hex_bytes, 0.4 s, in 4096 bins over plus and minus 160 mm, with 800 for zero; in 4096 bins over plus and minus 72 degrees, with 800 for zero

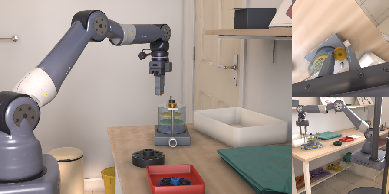R 53 226 1498, 1 100 0, 34 -1 94, 29. Camera 391, 0 16 99, 100 0 0

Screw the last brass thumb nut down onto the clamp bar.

6097827168027FF414D3F
